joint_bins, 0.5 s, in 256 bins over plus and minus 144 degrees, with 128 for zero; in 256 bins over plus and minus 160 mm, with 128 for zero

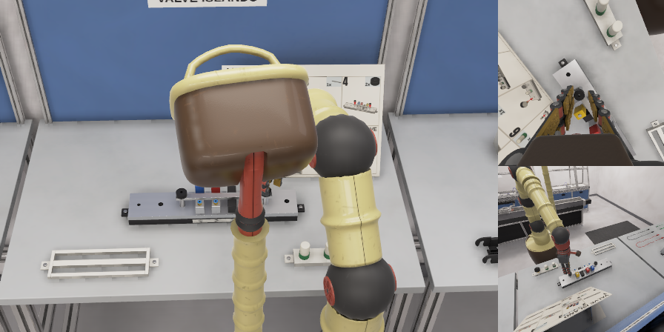R joints -9 0 28 96 0 53 133, 553 81 118, 5 0 -100, -83 56 -4, 31. Torso joints 124. Base. Camera -616 262 1386, 69 -8 -72, -10 -99 1

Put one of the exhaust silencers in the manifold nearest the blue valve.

132 115 131 142 129 122 72 74 128 128 128 128
